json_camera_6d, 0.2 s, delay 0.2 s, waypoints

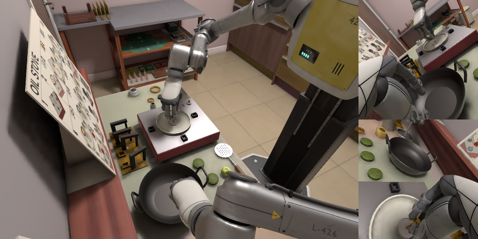R -22 -21 868, -1 72 70, -34 65 -68, 5, tips 17 40 134, 26 60 135, 6 63 135, -11 47 60. L 21 219 553, -10 58 81, 42 76 -49, 26, tips 15 -30 134, 25 -71 135, 7 -72 135, -11 -43 71. Base. Camera 699, 1 -72 -69
{"right": {"position": [-0.022, -0.021, 0.868], "rotation": [0.942, 0.239, -0.236, -0.335, 0.654, -0.678], "gripper": 0.005, "thumb": [0.017, 0.040, 0.134], "index": [0.026, 0.060, 0.135], "middle": [0.006, 0.063, 0.135], "ring": [-0.011, 0.047, 0.060]}, "left": {"position": [0.021, 0.219, 0.553], "rotation": [0.902, -0.295, 0.316, 0.422, 0.763, -0.490], "gripper": 0.026, "thumb": [0.015, -0.030, 0.134], "index": [0.025, -0.071, 0.135], "middle": [0.007, -0.072, 0.135], "ring": [-0.011, -0.043, 0.071]}, "base": [0.000, 0.000, 0.000]}

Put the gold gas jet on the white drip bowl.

{"right": {"position": [-0.022, -0.013, 0.876], "rotation": [0.944, 0.237, -0.228, -0.329, 0.649, -0.686], "gripper": 0.000, "thumb": [0.017, 0.060, 0.126], "index": [0.024, 0.050, 0.132], "middle": [0.006, 0.051, 0.129], "ring": [-0.011, 0.047, 0.060]}, "left": {"position": [0.021, 0.218, 0.553], "rotation": [0.898, -0.298, 0.323, 0.428, 0.760, -0.489], "gripper": 0.026, "thumb": [0.015, -0.029, 0.134], "index": [0.026, -0.071, 0.136], "middle": [0.007, -0.072, 0.135], "ring": [-0.011, -0.043, 0.071]}, "base": [0.000, 0.000, 0.000]}
